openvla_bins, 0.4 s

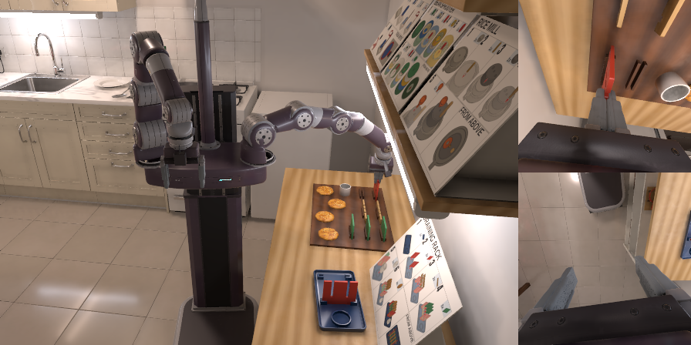R -221 30 1261, 0 89 46, 100 -1 3, 94. L 526 32 1893, 5 68 73, -99 -7 12, 5. Base. Camera 998, 0 -89 -46

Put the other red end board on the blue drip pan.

128 128 128 128 128 128 255 125 104 112 128 130 130 0 128 128 128
